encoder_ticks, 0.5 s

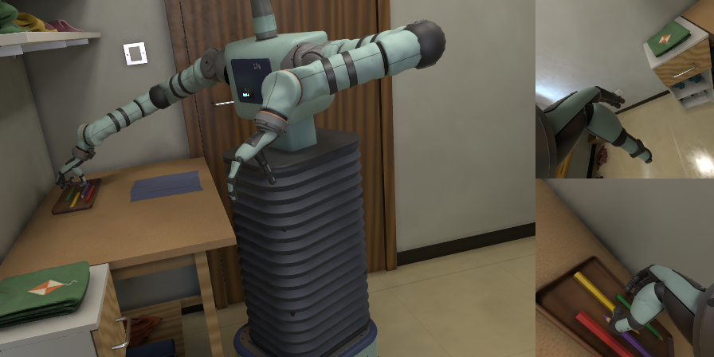R joints 26 70 -32 74 65 -51 55, 515 -556 54, 0 0 -100, 90 -43 0, 19, tips 13 16 91, 14 58 91, 5 37 63. L joints -7 99 6 127 83 -59 63, 407 384 225, 0 0 -100, -100 0 0, 81, tips 13 10 103, 18 -89 104, 3 -89 105. Torso joints 272. Base. Camera 904 1110 534, -56 -76 -32, -78 62 -11
2345,2846,1686,2894,2783,1467,2668,19,13,16,91,14,58,91,5,37,63,1963,3178,2115,3490,2990,1373,2770,81,13,10,103,18,-89,104,3,-89,105,272,0,0,2048

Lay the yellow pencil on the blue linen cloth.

2350,2812,1677,2855,2758,1493,2652,13,14,21,90,14,56,91,5,37,62,1966,3179,2112,3489,2990,1373,2770,81,13,10,103,18,-89,104,3,-89,105,272,0,0,2048
